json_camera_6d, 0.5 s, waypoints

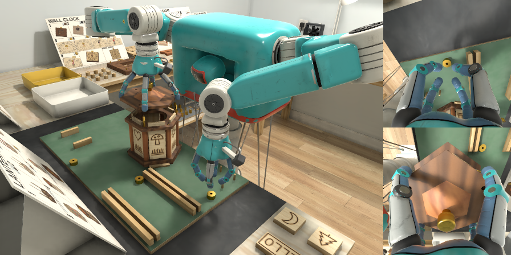R -123 -88 847, -2 88 48, -100 -3 1, 126, tips 0 -81 118, 80 0 119, 0 80 119, -81 0 118. L 50 124 717, -2 88 48, -25 46 -85, 30, tips 0 22 123, 22 0 123, 0 -22 123, -22 0 123. Base. Camera 524, 2 -88 -48
{"right": {"position": [-0.123, -0.088, 0.847], "rotation": [-0.019, 0.483, -0.875, -1.000, -0.029, 0.006], "gripper": 0.126, "thumb": [0.000, -0.081, 0.118], "index": [0.080, 0.000, 0.119], "middle": [0.000, 0.080, 0.119], "ring": [-0.081, 0.000, 0.118]}, "left": {"position": [0.050, 0.124, 0.717], "rotation": [0.969, 0.136, -0.205, -0.245, 0.459, -0.854], "gripper": 0.030, "thumb": [0.000, 0.022, 0.123], "index": [0.022, 0.000, 0.123], "middle": [0.000, -0.022, 0.123], "ring": [-0.022, 0.000, 0.123]}, "base": [0.000, 0.000, 0.000]}

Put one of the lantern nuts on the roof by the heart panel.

{"right": {"position": [-0.112, -0.071, 0.841], "rotation": [-0.002, 0.474, -0.881, -1.000, -0.017, -0.006], "gripper": 0.126, "thumb": [0.000, -0.071, 0.122], "index": [0.060, 0.000, 0.125], "middle": [0.000, 0.061, 0.126], "ring": [-0.063, 0.000, 0.125]}, "left": {"position": [0.050, 0.124, 0.717], "rotation": [0.969, 0.136, -0.205, -0.246, 0.459, -0.854], "gripper": 0.030, "thumb": [0.000, 0.022, 0.122], "index": [0.022, 0.000, 0.123], "middle": [0.000, -0.022, 0.123], "ring": [-0.022, 0.000, 0.123]}, "base": [0.000, 0.000, 0.000]}
